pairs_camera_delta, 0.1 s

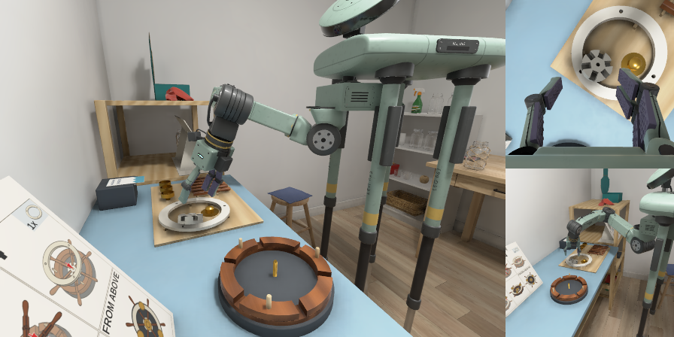R -143 62 598, -41 80 43, 53 -17 83, 78. Base. Camera 1144, 0 -96 -28

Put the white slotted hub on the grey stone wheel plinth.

position x=-8 y=+3 z=+9 rotation rx=-2.2 ry=+16.0 rz=+3.4 | base forward=+0 left=+0 turn_left=+0.0
